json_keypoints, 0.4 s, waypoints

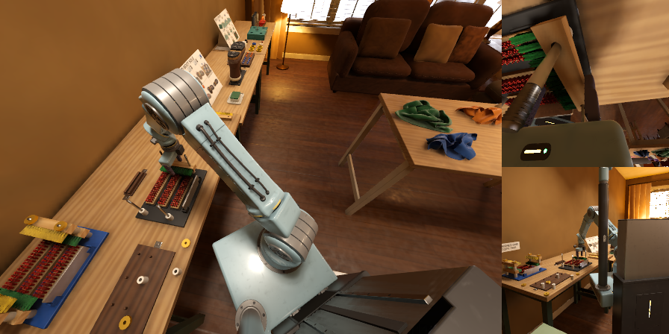R 571 214 873, 1 0 -100, 78 -63 1, 65. Camera 4 150 1466, 52 -28 -81, -47 -88 0
{"arm": {"points": [569.9, 214.4, 992.6, 537.6, 241.0, 872.3, 603.7, 187.6, 872.8]}}

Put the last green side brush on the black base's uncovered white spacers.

{"arm": {"points": [602.0, 164.9, 1022.1, 577.8, 206.0, 903.0, 648.6, 148.9, 903.6]}}
